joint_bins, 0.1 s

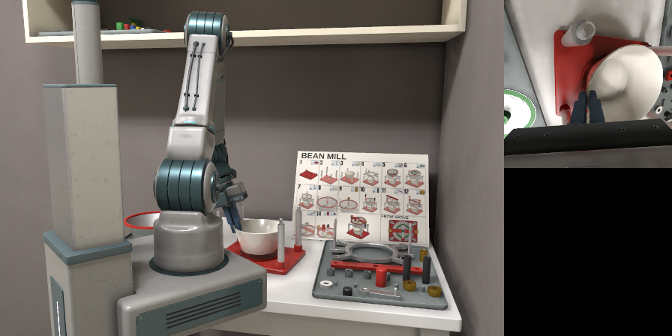R joints -45 27 7 130 -41 34 48, 343 242 89, 21 -24 -95, 61 -73 32, 4. Torso joints 488. Base. Camera -401 -861 495, 58 80 -17, 81 -59 0

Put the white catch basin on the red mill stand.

127 129 127 128 127 127 129 0 128 128 128 128
